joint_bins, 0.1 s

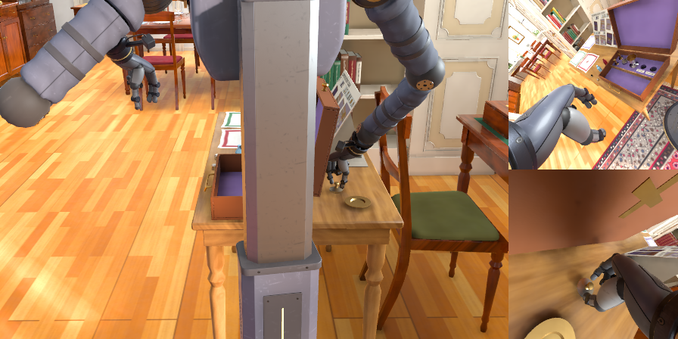R joints 26 41 -69 57 -85 11 137, 481 -305 32, 0 0 -100, 87 50 0, 17, tips 15 24 124, 15 69 126, 7 44 74, -10 40 66, -22 39 60. L joints -27 47 16 144 53 -73 -1, 331 268 377, 0 0 -100, -86 51 0, 52, tips 15 -13 125, 23 -81 126, 6 -80 125, -10 -40 66, -22 -39 59. Torso joints 940. Base. Camera -1038 172 742, 91 -13 -39, -14 -99 -2

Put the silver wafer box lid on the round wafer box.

128 128 128 128 128 128 128 26 128 130 128 128 126 128 128 128 128 128 128 128 128 128 128 128 128 128 128 128 128 128 138 128 128 128 128 128 128 128 128 128 128 128 128 128 128 128 128 128 128 128
